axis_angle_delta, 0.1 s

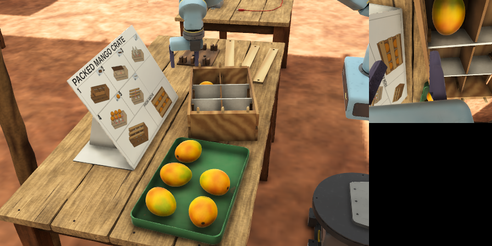R 678 191 156, 1 -5 -100, -94 -35 0, 67. Camera 349 1373 708, 25 -80 -54, -96 -28 -4

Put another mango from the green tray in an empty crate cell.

position: -0.3 1.0 0.0; rotation: 0.00 -0.02 1.00 0.8
